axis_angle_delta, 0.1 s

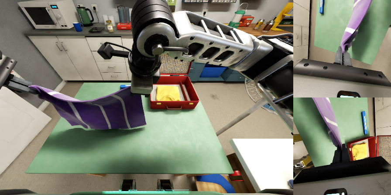R 360 33 292, 33 20 -92, 94 0 34, 3. L 360 383 292, 33 -21 -92, -94 0 -34, 3. Base. Head 0 49. Camera 118 0 527, 66 0 -75, 0 -100 0

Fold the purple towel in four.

right position: 1.0 0.3 -1.8; rotation: 0.24 0.97 0.00 2.1; gripper: 0.0
left position: 1.0 0.8 -1.8; rotation: 0.00 1.00 0.00 2.0; gripper: 0.0
base: 0.0 0.0 0.0
